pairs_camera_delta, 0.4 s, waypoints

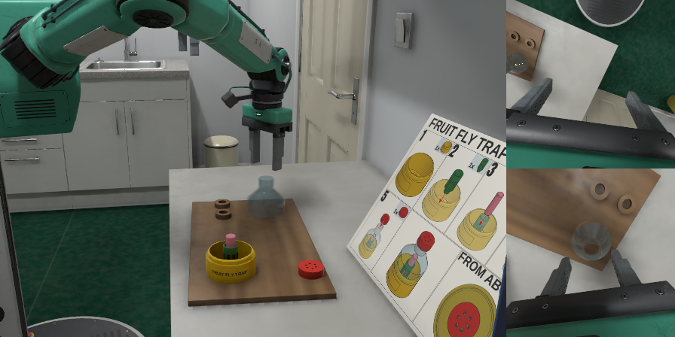R 28 -17 1113, -1 95 30, -66 -24 72, 60. L -162 -301 1277, -1 95 31, -35 -29 89, 110. Camera 461, 0 -95 -31

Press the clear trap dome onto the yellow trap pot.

R: position x=+0 y=+1 z=+4 rotation rx=+0.4 ry=+0.0 rz=-0.1 | L: position x=+0 y=+0 z=-1 rotation rx=+0.0 ry=+0.1 rz=+0.0
